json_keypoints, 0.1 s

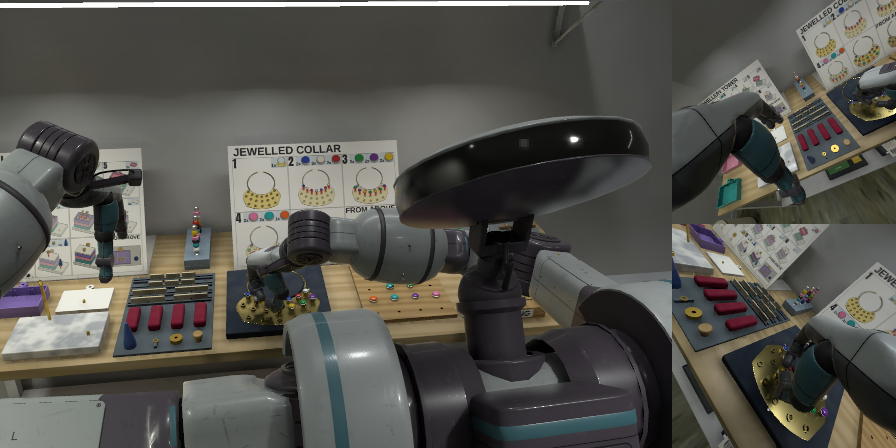R 706 226 38, 6 3 -100, 89 44 7, 1, tips 24 42 134, 27 69 136, 9 55 79. L 603 495 251, 0 0 -100, -100 0 0, 119, tips 21 14 152, 30 -130 154, 6 -130 154. Base. Camera -352 283 795, 87 -17 -47, -18 -98 2
{"right": {"points": [698.0, 222.3, 157.4, 696.4, 221.5, 37.0, 714.7, 230.6, 38.4], "thumb": [24.5, 41.5, 133.6], "index": [27.3, 69.4, 136.2], "middle": [8.9, 55.5, 79.0]}, "left": {"points": [603.2, 495.3, 371.4, 533.6, 495.2, 251.5, 672.6, 495.3, 251.4], "thumb": [21.4, 13.5, 151.9], "index": [29.9, -129.6, 153.6], "middle": [5.8, -130.1, 154.5]}, "base": [0.0, 0.0, 0.000]}

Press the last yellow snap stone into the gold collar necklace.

{"right": {"points": [698.0, 221.4, 157.7, 696.5, 221.2, 37.3, 714.4, 230.1, 38.7], "thumb": [25.4, 49.3, 130.3], "index": [28.8, 61.6, 132.0]}, "left": {"points": [602.9, 495.1, 371.5, 533.3, 495.0, 251.6, 672.3, 495.2, 251.4]}, "base": [0.2, -0.1, 0.000]}
